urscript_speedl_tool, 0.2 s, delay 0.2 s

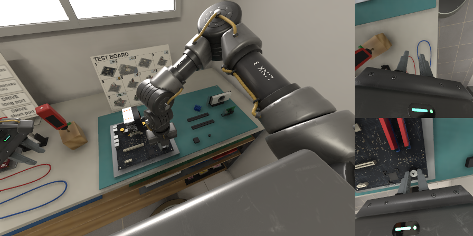R -60 523 272, 0 100 0, 93 0 37, 19. L -443 383 163, 1 100 0, -2 0 -100, 27. Base. Head -20 51. Camera 571, 0 77 64, 100 0 0

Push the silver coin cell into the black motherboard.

speedl(in_tool([0.002, 0.000, 0.012, 0.00, 0.00, 0.00]), a=5) # right
rq_move(227) # right
speedl(in_tool([0.000, 0.000, 0.000, 0.00, 0.00, 0.00]), a=5) # left
rq_move(192) # left
set_base([0.000, 0.000, 0.00])
set_head([0.00, 0.00])
